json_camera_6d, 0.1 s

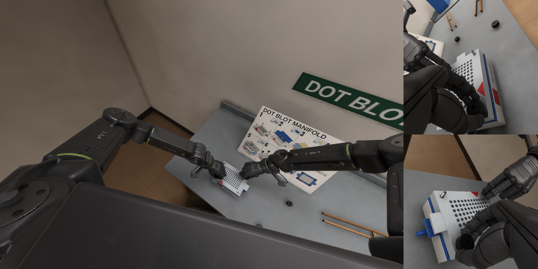R 224 209 666, 0 55 84, -100 -1 0, 18, tips 13 23 105, 20 53 106, 5 53 105, -8 34 55, -18 33 50. L 72 205 668, 0 55 83, -97 -22 14, 18, tips 12 -25 104, 20 -55 106, 5 -56 105, -9 -34 54, -18 -33 49. Base. Camera 749, 0 -55 -83
{"right": {"position": [0.224, 0.209, 0.666], "rotation": [-0.006, 0.837, -0.547, -1.000, -0.006, 0.003], "gripper": 0.018, "thumb": [0.013, 0.023, 0.105], "index": [0.020, 0.053, 0.106], "middle": [0.005, 0.053, 0.105], "ring": [-0.008, 0.034, 0.055], "little": [-0.018, 0.033, 0.050]}, "left": {"position": [0.072, 0.205, 0.668], "rotation": [-0.258, 0.806, -0.533, -0.966, -0.216, 0.141], "gripper": 0.018, "thumb": [0.012, -0.025, 0.104], "index": [0.020, -0.055, 0.106], "middle": [0.005, -0.056, 0.105], "ring": [-0.009, -0.034, 0.054], "little": [-0.018, -0.033, 0.049]}, "base": [0.000, 0.000, 0.000]}

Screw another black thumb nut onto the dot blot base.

{"right": {"position": [0.225, 0.210, 0.666], "rotation": [-0.189, 0.821, -0.538, -0.982, -0.158, 0.103], "gripper": 0.002, "thumb": [0.014, 0.038, 0.101], "index": [0.018, 0.044, 0.103], "middle": [0.005, 0.048, 0.104], "ring": [-0.008, 0.034, 0.052], "little": [-0.018, 0.033, 0.048]}, "left": {"position": [0.073, 0.205, 0.669], "rotation": [-0.430, 0.753, -0.499, -0.903, -0.359, 0.236], "gripper": 0.003, "thumb": [0.014, -0.036, 0.101], "index": [0.019, -0.048, 0.104], "middle": [0.005, -0.051, 0.103], "ring": [-0.009, -0.034, 0.052], "little": [-0.017, -0.033, 0.048]}, "base": [0.000, 0.000, 0.000]}
